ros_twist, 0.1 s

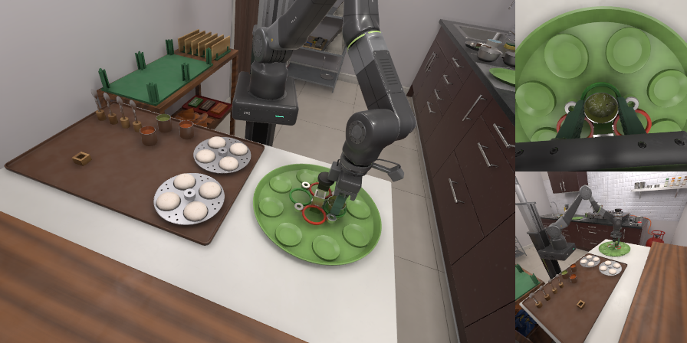R 631 193 53, 0 0 -100, 95 -30 0, 45. Base. Camera 1092 -43 552, -74 4 -67, -4 99 10

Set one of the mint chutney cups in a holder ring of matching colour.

twist: {linear: {x: -0.001, y: 0.004, z: -0.013}, angular: {x: 0.00, y: 0.00, z: 0.00}}
gripper: {position: 0.058}
cmd_vel: {linear: {x: 0.000, y: 0.000}, angular: {z: 0.00}}
